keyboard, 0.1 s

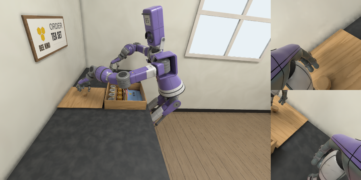R -174 486 1258, 0 100 1, -99 0 -13, 21, tips 15 29 124, 21 65 126, 4 66 125, -12 66 121. L -387 575 946, 1 100 0, 100 -1 5, 55, tips 15 -12 125, 24 -83 126, 6 -82 125, -10 -40 66. Base. Camera 648, 5 49 87, 100 -10 0

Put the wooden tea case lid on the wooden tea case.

L> f7
